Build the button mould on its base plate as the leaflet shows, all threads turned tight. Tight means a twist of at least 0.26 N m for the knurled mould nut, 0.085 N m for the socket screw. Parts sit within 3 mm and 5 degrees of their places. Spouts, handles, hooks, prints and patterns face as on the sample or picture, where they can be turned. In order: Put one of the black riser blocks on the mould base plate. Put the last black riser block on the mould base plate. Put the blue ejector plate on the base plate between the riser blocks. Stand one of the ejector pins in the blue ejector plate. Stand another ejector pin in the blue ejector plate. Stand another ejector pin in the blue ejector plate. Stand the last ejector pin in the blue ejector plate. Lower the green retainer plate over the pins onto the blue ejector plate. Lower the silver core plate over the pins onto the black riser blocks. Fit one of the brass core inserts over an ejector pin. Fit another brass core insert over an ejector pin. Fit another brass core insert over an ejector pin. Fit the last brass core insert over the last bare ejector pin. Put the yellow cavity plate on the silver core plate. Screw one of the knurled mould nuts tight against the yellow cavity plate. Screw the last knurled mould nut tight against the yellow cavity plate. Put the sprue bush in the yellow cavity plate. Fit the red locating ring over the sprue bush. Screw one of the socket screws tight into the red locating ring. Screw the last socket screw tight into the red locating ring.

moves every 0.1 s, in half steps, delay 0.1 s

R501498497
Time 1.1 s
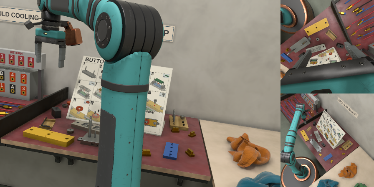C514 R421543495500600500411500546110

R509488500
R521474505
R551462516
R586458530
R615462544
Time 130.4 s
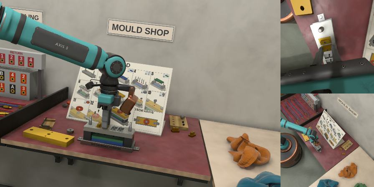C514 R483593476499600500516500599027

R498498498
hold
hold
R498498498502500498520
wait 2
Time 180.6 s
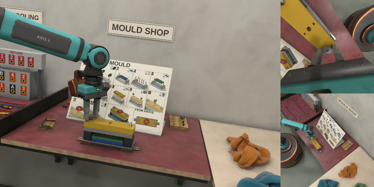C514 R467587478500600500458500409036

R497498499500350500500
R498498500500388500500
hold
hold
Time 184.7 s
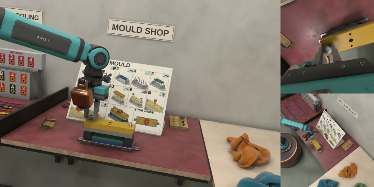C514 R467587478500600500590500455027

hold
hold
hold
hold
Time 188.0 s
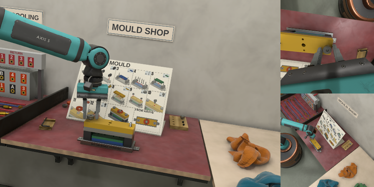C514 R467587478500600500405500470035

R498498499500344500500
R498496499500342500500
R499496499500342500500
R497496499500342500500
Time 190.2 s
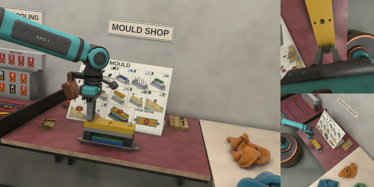C514 R467587478500600500481500402027

R499498498500656500500
R499498498500656500500
R499498499500658500500
R498498499500658500500
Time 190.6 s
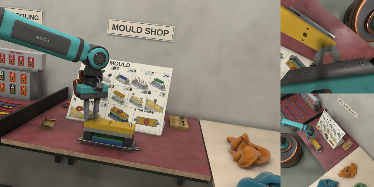C514 R467587478500600500415500447027

R498498499500658500500
R498498500500658500500
R498498500500658500500
R498498499500658500500
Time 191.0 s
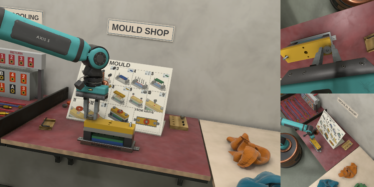C514 R467587478500600500404500527027

R499498498500658500500
R499498498501658502500
R498498499502658501500
R498498499502658501500
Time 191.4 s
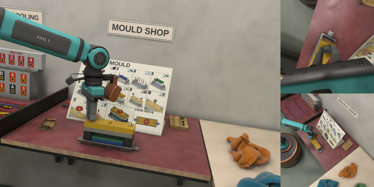C514 R467587478500600500465500594027

R498498500502658500500
R498498500502658500500
R498498498502658500500
R499498498502658499500
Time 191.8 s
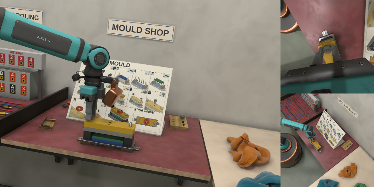C514 R467587478500600500546500589027

R499498498502656499500
R499498499501656499500
R498498499501656498500
R498498499501658498500
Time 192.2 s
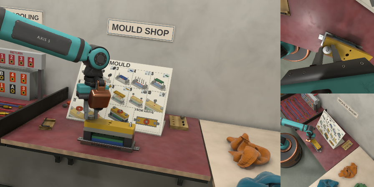C514 R467587478500600500593500536027

R498498500500658498500
R498498498500650500500
R499498498500612500500
hold
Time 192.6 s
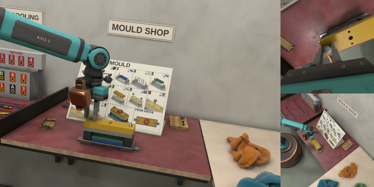C514 R467587478500600500590500456027

R499498498499530498500
hold
hold
hold
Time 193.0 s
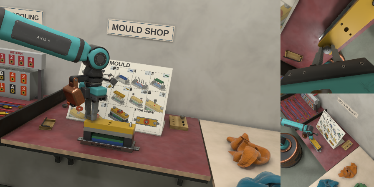C514 R467587478500600500573500432027

hold
R499498499499500499510
R499498499499500499508
hold
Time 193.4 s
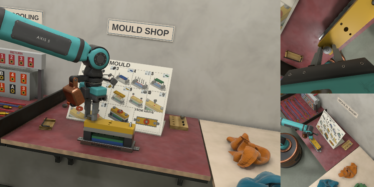C514 R467588478500600500573500431035

hold
R497496500500492500500
R497496500500456500500
R497498500500412500500
R499498498500378500500
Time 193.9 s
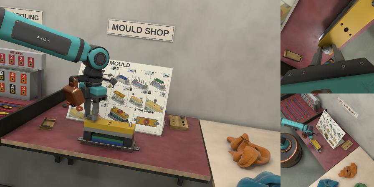C514 R467587478500600500579500439035

R499498498500360500500
R497498499500354500500
R498498499500352500500
R498498500500352500500
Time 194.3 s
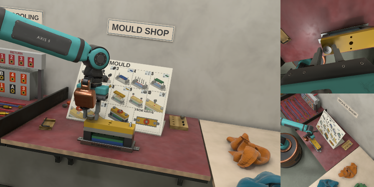C514 R468588478500600500600500496035

R498498500500352500500
R498496499501352498500
R498496499501352498500
R499496499501350499500
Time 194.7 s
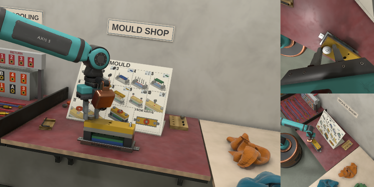C514 R468588478500600500566500575035

R497498500500350500500
R497498499500350500500
R498498499500352500500
R498498498500352500500
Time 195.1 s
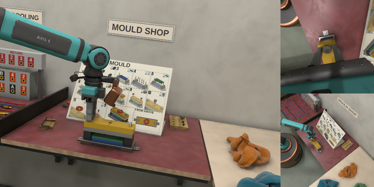C514 R467588478500600500503500600035

R498498498500352500500
R498498499500352500500
R498498499500352500500
R497496500500352500500
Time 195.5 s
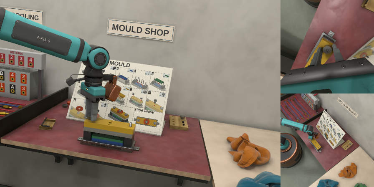C514 R468588478500600500432500573035

R497496500500350500500
R497496499500350500500
R498498499500350500500
R498498498500352500500
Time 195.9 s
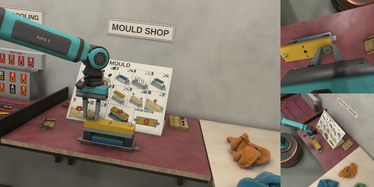C514 R467587478500600500400500503035

R498498500500352500500
R498498499499352502500
R498498499499358502500
R499498499500394500500
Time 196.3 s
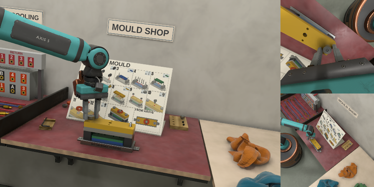C514 R467587478501600500427500431035

hold
R497498499500474500500
hold
hold
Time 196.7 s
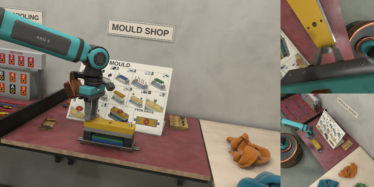C514 R467587478500600500465500406035

hold
R497496499500500500465
hold
hold
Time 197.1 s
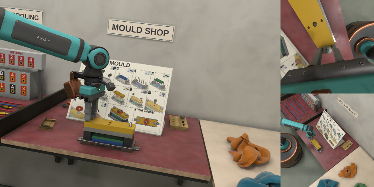C514 R467588478500600500466500406027

hold
R497496499500508500500
R497496499500544500500
R497496499500588500500
R497498499500624500500
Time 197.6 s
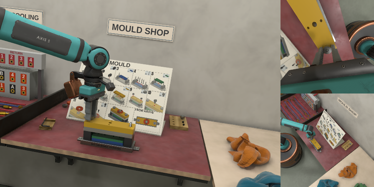C514 R467588478500600500461500408027

R499498498500642500500
R499496498500648500500
R498496499500650500500
R498496499500652500500
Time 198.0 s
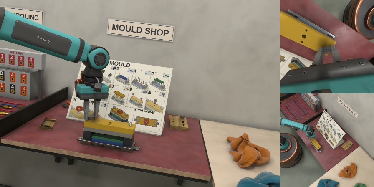C514 R467588478500600500412500453027

R498496499500652500500
R498496500500652500500
R498496500500652500500
R497498499500652500500
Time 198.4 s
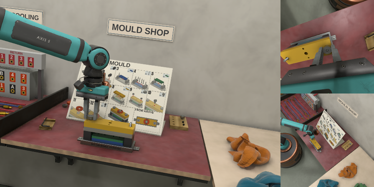C514 R467588478500600500405500530027

R499498498500652500500
R499498498500650500500
R498498499500650500500
R498498499500652500500
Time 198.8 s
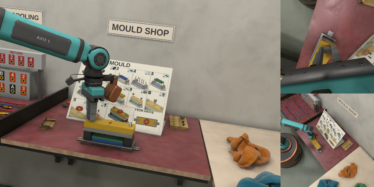C514 R467588478500600500456500590027

R498496499500652500500
R498496500500652500500
R498496498500648500500
R499496498500632500500
